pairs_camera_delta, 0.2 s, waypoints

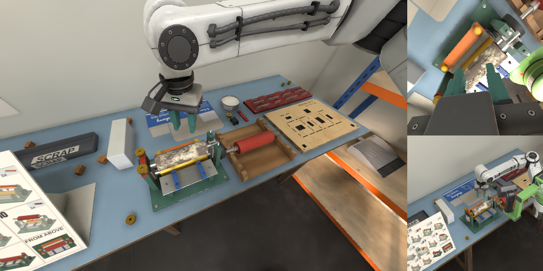R -53 -28 387, 1 64 77, 97 18 -16, 36. Base. Head -25 50. Camera 479, 0 -64 -76

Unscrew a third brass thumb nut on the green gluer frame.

position x=-41 y=+30 z=-31 rotation rx=-0.5 ry=+3.9 rz=+5.5 | base forward=+0 left=+1 turn_left=+0.0
